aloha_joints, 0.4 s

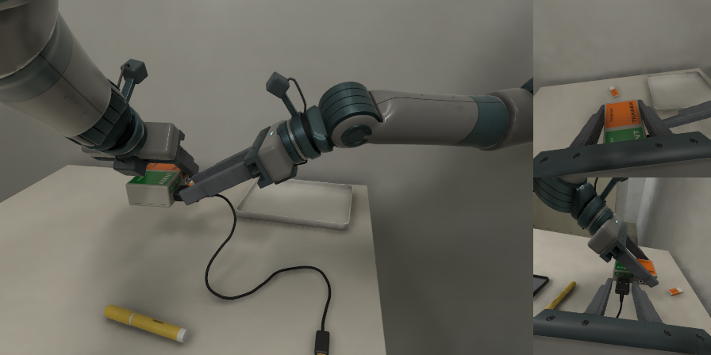R joints 32 -5 -60 77 -5 -41 -146, 670 256 117, 69 55 -47, 62 -79 0, 45. L joints 64 44 -93 70 -50 23 -64, 770 243 114, 48 -61 -63, -79 -62 0, 70. Torso joints 868. Camera 207 529 372, 67 -61 -41, -68 -73 -1
[1.108, 0.774, -1.619, 1.224, -0.878, 0.398, -1.115, 0.55, 0.555, -0.089, -1.050, 1.336, -0.092, -0.713, -2.539, 0.35, 0.868]

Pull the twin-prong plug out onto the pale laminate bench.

[1.112, 0.775, -1.624, 1.226, -0.880, 0.398, -1.110, 0.46, 0.565, -0.103, -1.050, 1.297, -0.092, -0.691, -2.536, 0.35, 0.868]
